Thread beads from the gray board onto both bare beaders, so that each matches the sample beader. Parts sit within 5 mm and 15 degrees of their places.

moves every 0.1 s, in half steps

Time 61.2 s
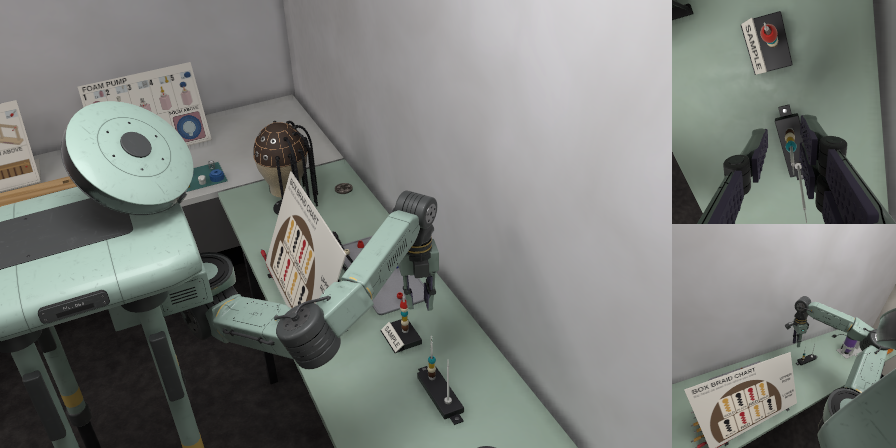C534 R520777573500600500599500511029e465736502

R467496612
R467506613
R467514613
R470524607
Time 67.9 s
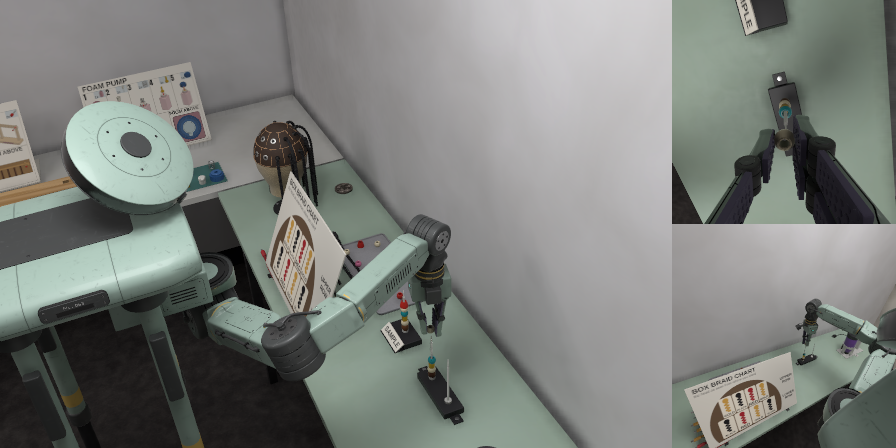C534 R526783554500600500599500511016e458737495

R504518499
R502526499
R500532500
R499538498
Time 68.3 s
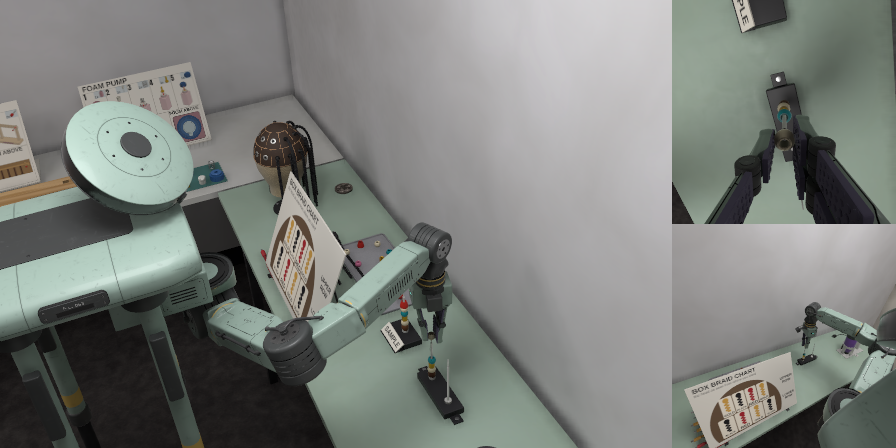C534 R526789553500600500599500511016e459739495

R499544498
R500552500
R501552502
R501542502
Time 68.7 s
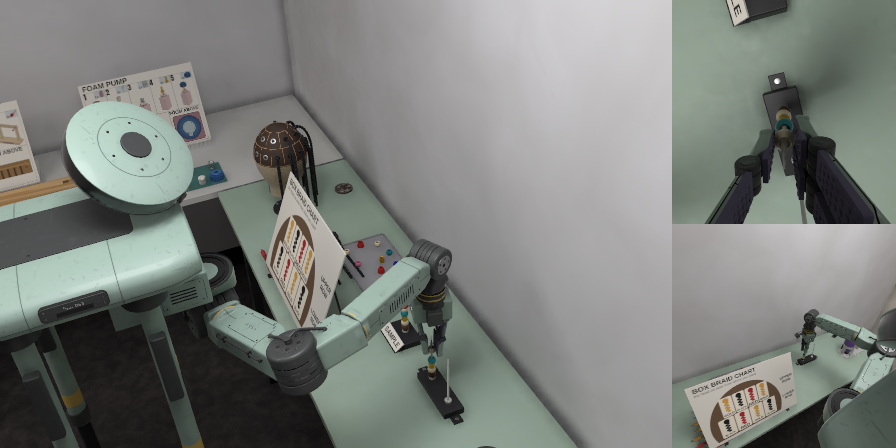C534 R526799553500600500599500511016e459744493

R498530501
hold
R500504500
hold
hold
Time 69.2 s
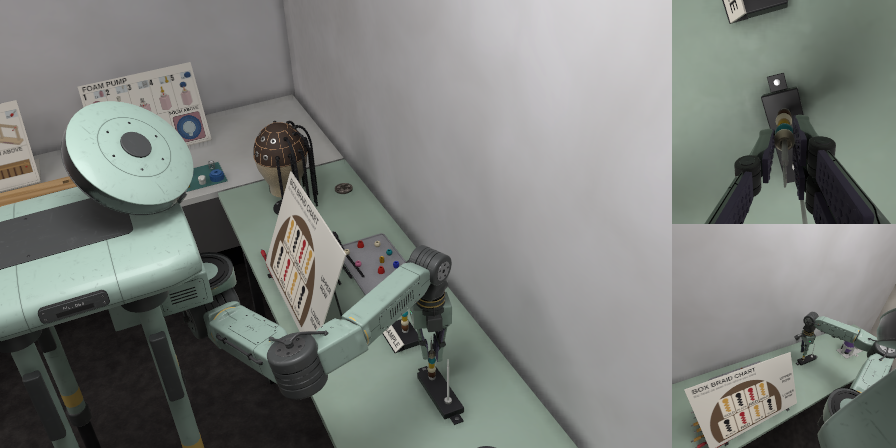C534 R526802553500600500599500511016e459746493

R500500500500500500513
hold
hold
hold
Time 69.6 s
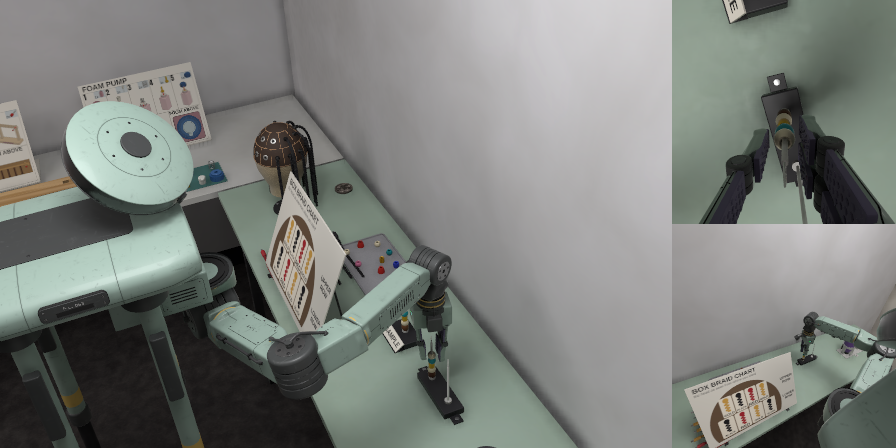C534 R526802553500600500599500511029e459746493

hold
hold
R500490500
R500470500
R500440500
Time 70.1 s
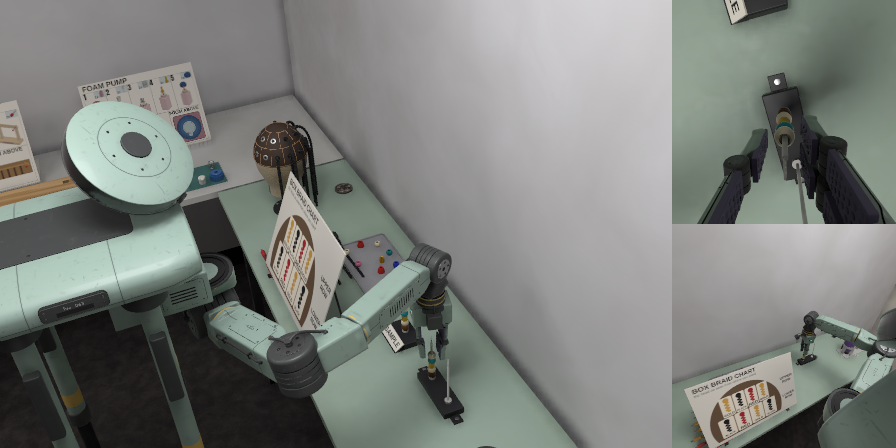C534 R526799553500600500599500511029e459745493

R500412500
R499408522
R496428559500498500500
R493460590
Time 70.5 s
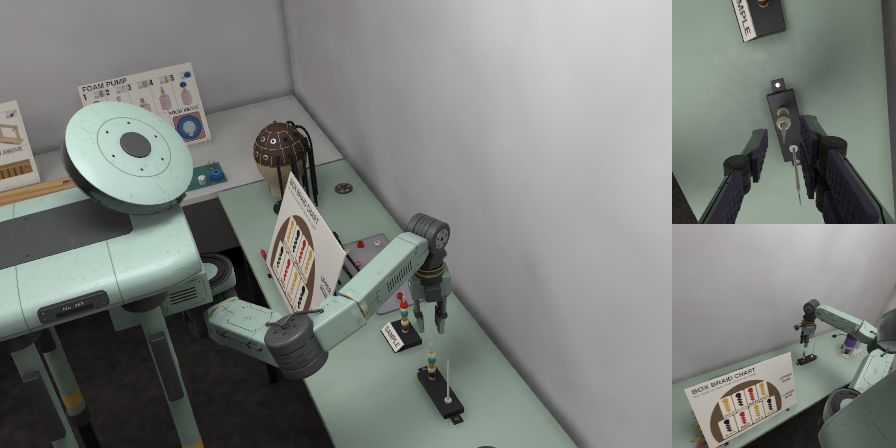C534 R526782559500600500599500512029e461736498

R493484607500498500500
R491498612501498502500
R491502614500498500500
R489504613500498500500
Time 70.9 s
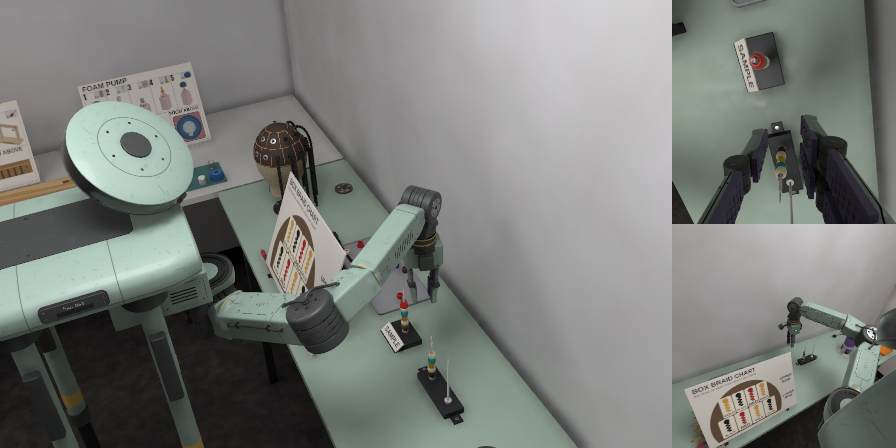C534 R524780581500600500599500513029e471733510

R485510614
R483516609502498499500
R480522608502496499500
R477528609
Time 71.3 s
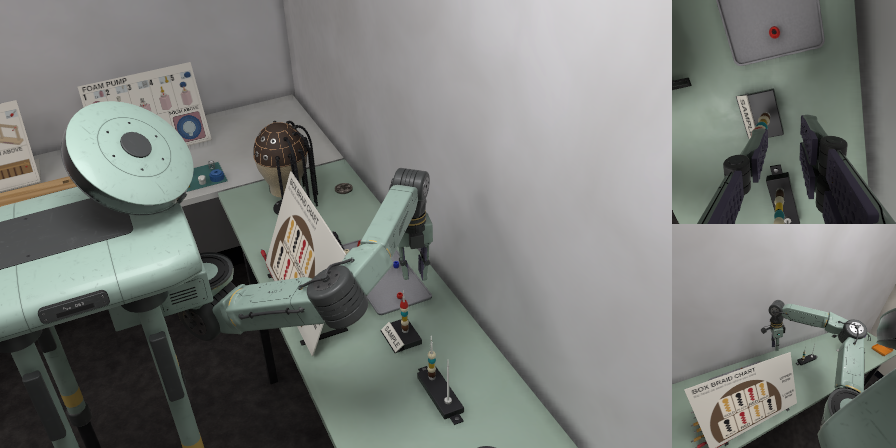C534 R520783605500600500599500515029e480732525

R473532604
R469538601502498499500e539532571
R467544600502496499500e540542573
R465548596
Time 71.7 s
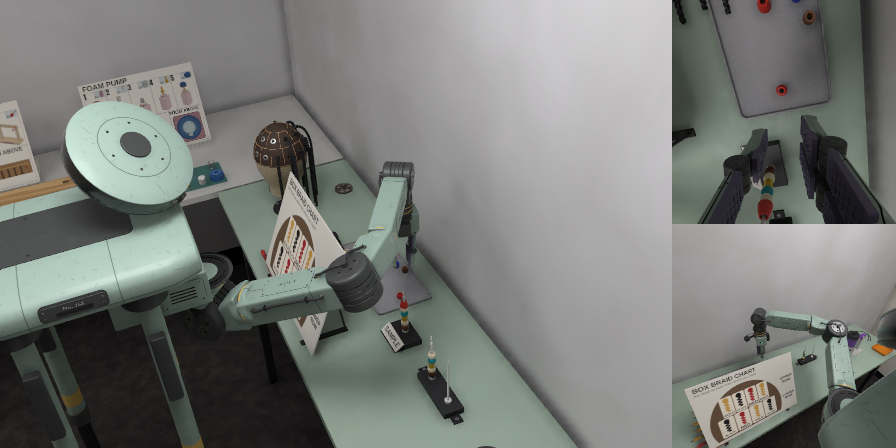C534 R514791627500600500599500517029e488738541

R463550595500498500500
R461554596
R463554590502498499500
R464556586502496499500
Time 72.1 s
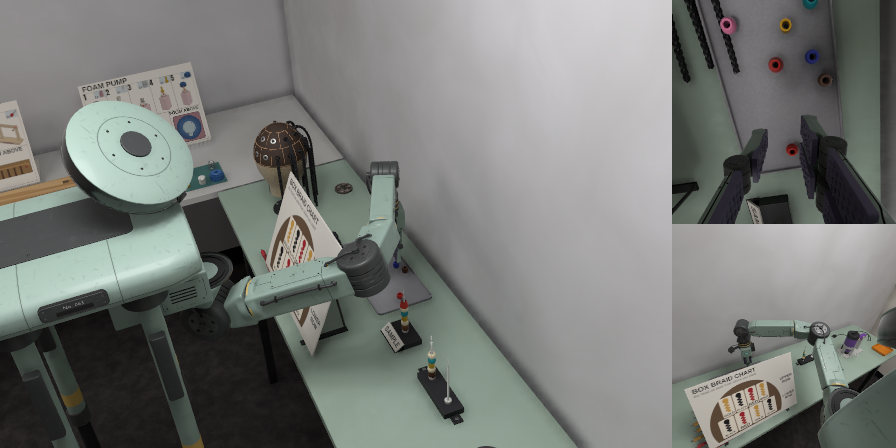C534 R506802647499600499598501518029e492742558

R468560576
R475558560502498499500
R487546533
R494530513
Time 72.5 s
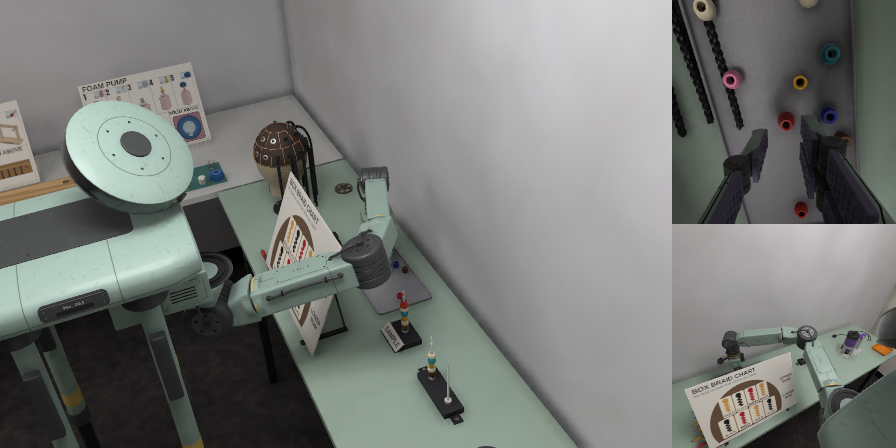C534 R501814659500600500598501520029e493748569

R499514503
hold
hold
hold
hold
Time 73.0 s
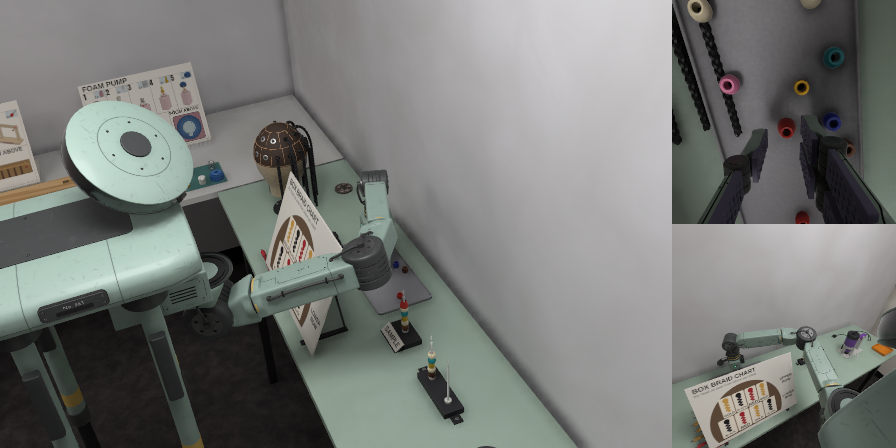C534 R501815659500600500598500520029e494749569

R502512499
R504526499
R504532499
R502528499
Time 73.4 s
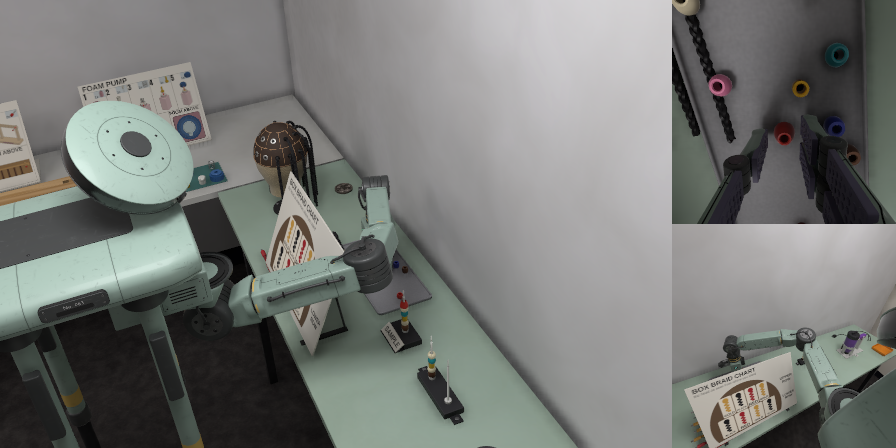C534 R502820659500600500598500520029e494751569

R500520500
R500512500
hold
hold
R500498500500500500471
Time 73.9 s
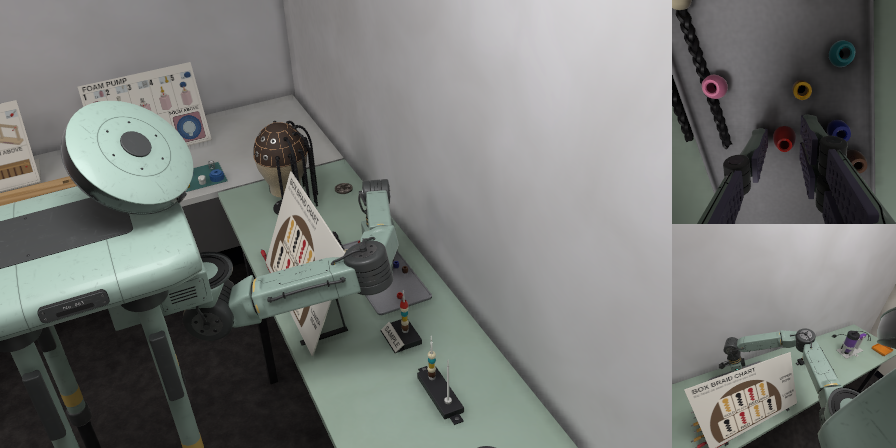C534 R502823659500600500598500520029e494752569

hold
R500500500
hold
hold
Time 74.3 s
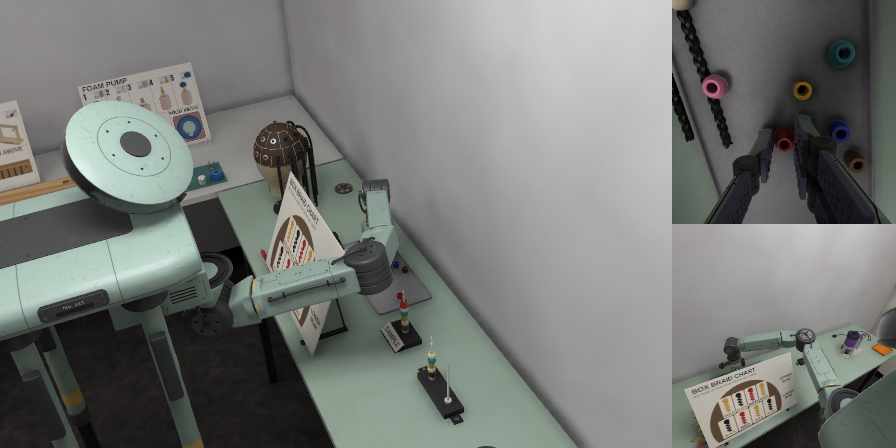C534 R501822659500600500598500520018e494752569

hold
R500498500
R500480500
R502458493500498500500
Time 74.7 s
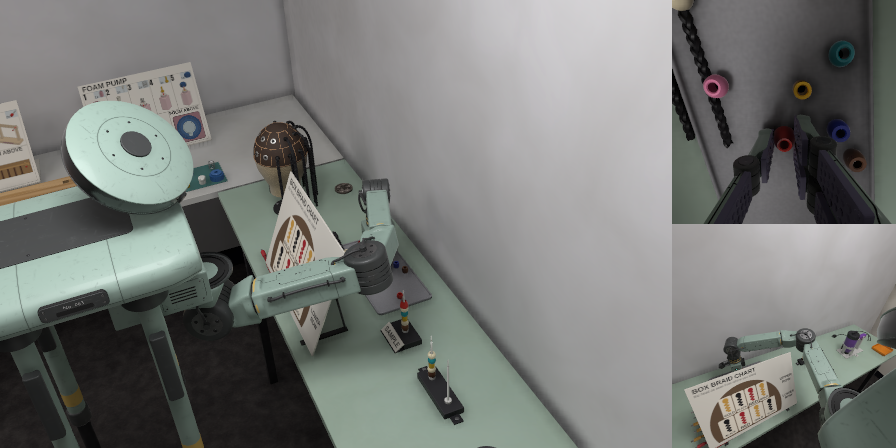C534 R501821659500600500598500520017e494752569

R506436470
R511426445500498500500
R517424425
R520430416498498501500
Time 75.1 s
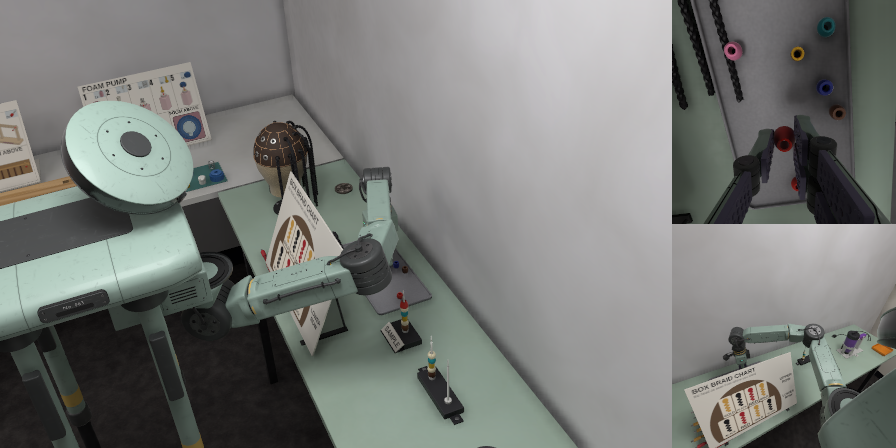C534 R504807649500600501598499521017e493744559

R522434411498498501500
R522438409
R521438407498498501500
R521440407
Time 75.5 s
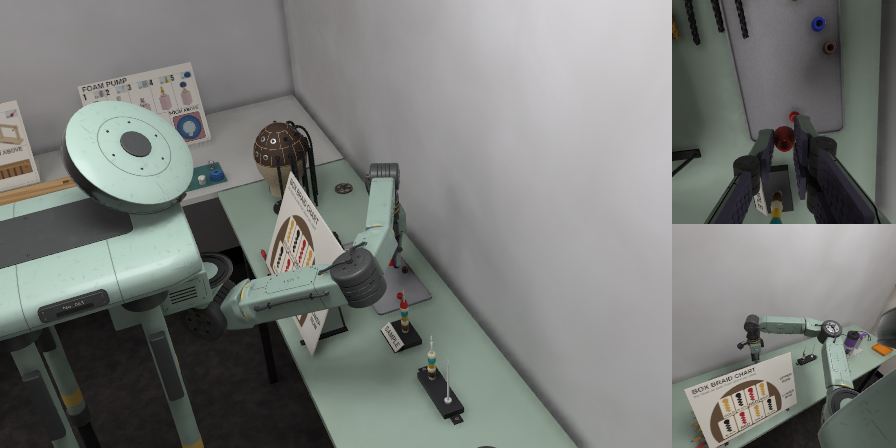C534 R508793630501600501597499522017e488738542

R521446407499496503500
R523454402
R524462397498498501500
R525468395
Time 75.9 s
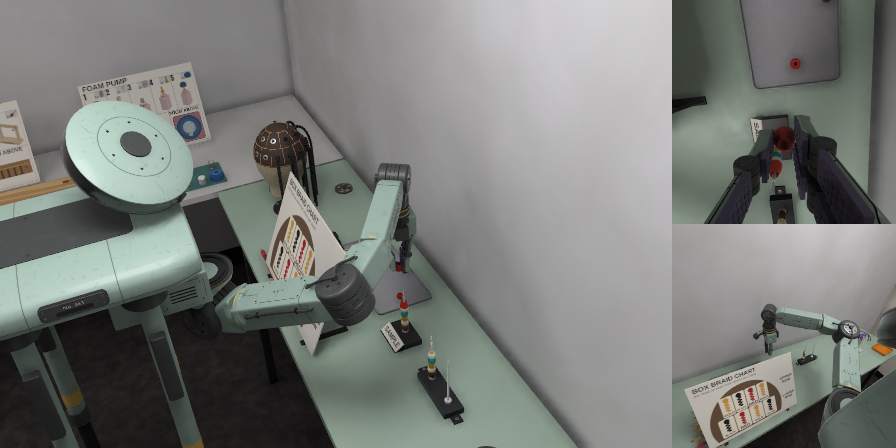C534 R513783610500600501597500524017e482735526

R526476392498498501500
R525484390
R524494393500498500500
R525502390500498500500
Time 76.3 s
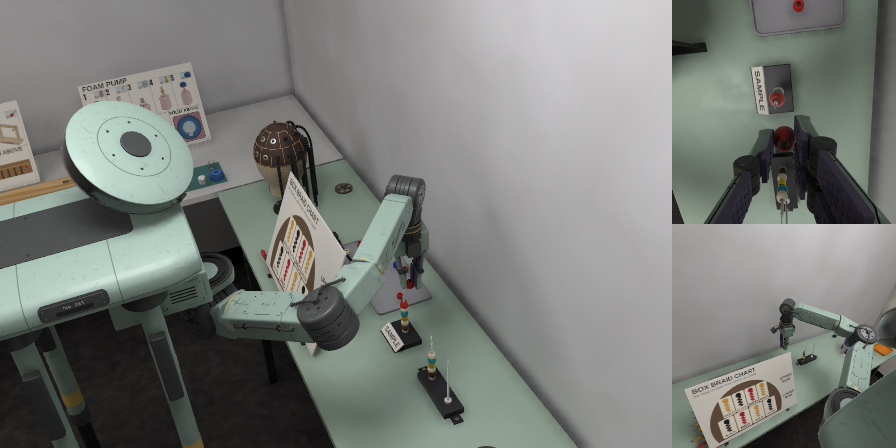C534 R518779587500600501597500525017e473736511

R526508392498496501500
R525512390
R523512395
R521510407500498500500
